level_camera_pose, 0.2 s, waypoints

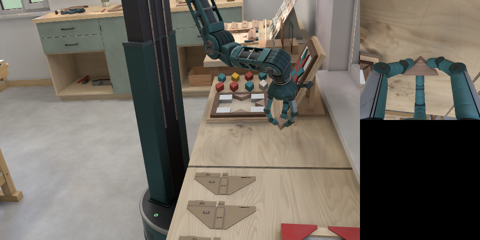R 291 572 1111, 0 100 0, -48 0 -88, 29, tips 0 -22 152, 21 12 152, -19 11 152. Base. Camera 635, -5 43 90, 99 11 0
R573643528500600500452500412029t500500500i500500500m500500500 B500500500

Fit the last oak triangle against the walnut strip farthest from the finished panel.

R572643528500600500452500412014t500503499i494497497m505497498 B468500500
